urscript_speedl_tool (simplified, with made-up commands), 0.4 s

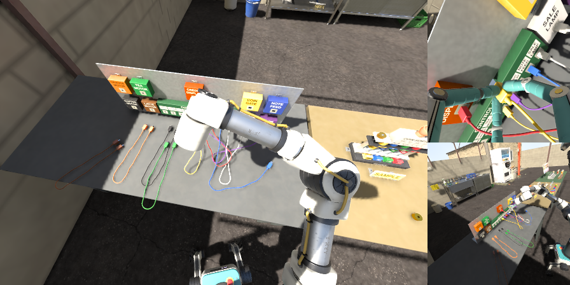R -9 515 417, 15 64 75, -13 77 -63, 8, tips 0 -5 197, 13 5 199, -12 5 200. Base. Camera 749, 0 89 46, 100 0 0

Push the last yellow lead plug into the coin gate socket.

speedl(in_tool([0.225, 0.020, 0.023, 0.04, -0.04, -0.01]), a=5)
rq_move(239)
set_thumb([0.000, 0.000, 0.000])
set_index([0.000, 0.000, 0.000])
set_middle([0.000, 0.000, 0.000])
set_base([0.000, 0.000, 0.000])
